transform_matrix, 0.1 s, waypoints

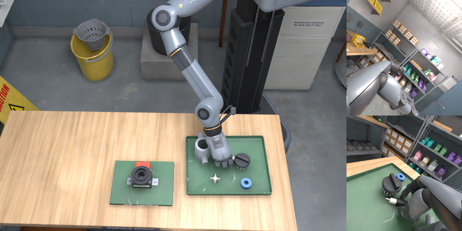R 454 -404 24, 5 16 -99, 99 -13 2, 8, tips 17 29 124, 25 62 125, 6 44 75, -13 40 67. L 563 22 496, 25 -96 -12, -97 -25 -2, 96, tips 17 13 122, 29 -106 123, 6 -107 125, -18 -107 121. Base. Camera 1009 -779 1222, -55 18 -81, 34 94 -2
right matrix: 0.123 0.991 0.045 0.454 0.978 -0.129 0.161 -0.404 0.166 0.024 -0.986 0.024; gripper: 0.008; thumb: 0.017 0.029 0.124; index: 0.025 0.062 0.125; middle: 0.006 0.044 0.075; ring: -0.013 0.040 0.067
left matrix: 0.013 -0.968 0.252 0.563 -0.125 -0.252 -0.960 0.022 0.992 -0.019 -0.124 0.496; gripper: 0.096; thumb: 0.017 0.013 0.122; index: 0.029 -0.106 0.123; middle: 0.006 -0.107 0.125; ring: -0.018 -0.107 0.121
base: 0.000 0.000 0.000

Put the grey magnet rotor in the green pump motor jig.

right matrix: 0.122 0.992 0.044 0.454 0.978 -0.127 0.163 -0.404 0.167 0.023 -0.986 0.023; gripper: 0.000; thumb: 0.017 0.034 0.122; index: 0.024 0.055 0.123; middle: 0.006 0.044 0.073; ring: -0.013 0.040 0.065
left matrix: 0.012 -0.968 0.252 0.563 -0.125 -0.252 -0.960 0.022 0.992 -0.020 -0.124 0.496
base: 0.000 0.000 -0.001
